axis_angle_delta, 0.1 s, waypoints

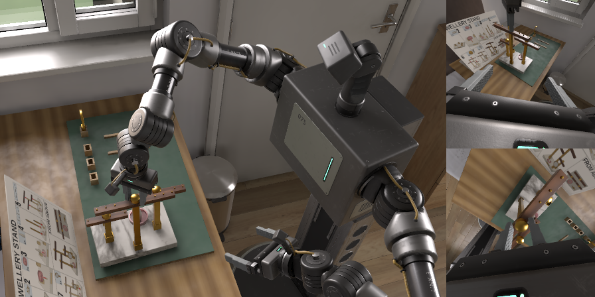R 588 -137 306, 0 0 -100, 66 -75 0, 33. L 415 141 357, 33 -83 -46, -94 -30 -13, 110. Base. Camera 886 645 1503, -38 -53 -76, -87 49 9

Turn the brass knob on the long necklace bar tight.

right position: 0.0 -0.1 0.0; rotation: 0.00 0.00 1.00 51.1
left position: 0.0 0.0 0.0
base: 0.0 0.0 0.0
